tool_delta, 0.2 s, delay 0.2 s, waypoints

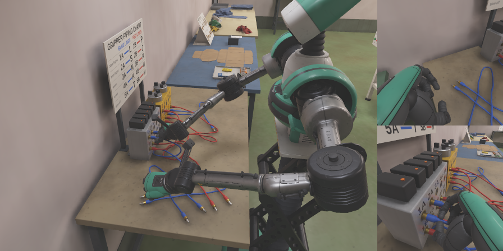R -145 718 1040, -57 80 17, 16 -10 98, 0, tips 18 37 106, 20 54 108, 7 44 67, -10 40 60, -21 39 54. L -84 638 655, 10 87 49, 98 1 -21, 13, tips 18 -27 106, 17 -67 108, 6 -43 74, -10 -40 66, -22 -39 59. Base. Camera 818, 0 53 85, 100 0 0

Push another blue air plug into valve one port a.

R506500503500500500501t503520487i504480485m500500497r500502497l500501498 L500500500500500500501t500500500i500500500m500500499r500500500l500500500 B500501500
